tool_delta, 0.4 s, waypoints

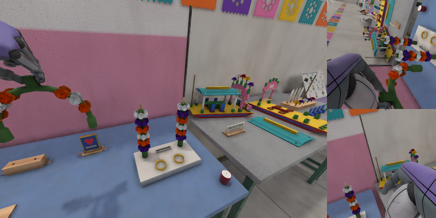R 346 71 129, -71 63 32, 24 -21 95, 42, tips 15 8 124, 15 85 125, 7 44 74, -10 40 66. L -282 48 250, -23 71 67, -94 2 -34, 6, tips 15 -31 124, 16 -60 125, 7 -45 62, -10 -43 55. Base. Head -6 26. Camera 451, 0 43 90, 100 0 0

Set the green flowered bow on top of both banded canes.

R500500500500500500499t500500500i500500500m500500500r500500500 L464356501500500500494t501492498i501508497m500500500r500500500 B500500500 E500500
